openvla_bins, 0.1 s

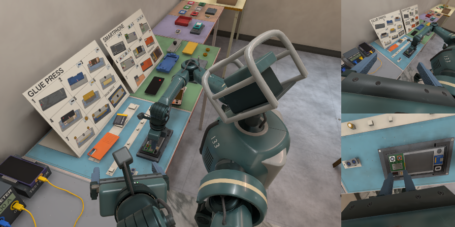R -73 141 1136, -13 73 68, 26 -63 73, 27. L -92 121 518, -28 -19 94, 96 -4 28, 110. Base. Camera 932, 4 -74 -67

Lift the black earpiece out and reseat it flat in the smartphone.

127 131 128 126 138 129 62 128 128 128 128 128 128 255 128 128 128
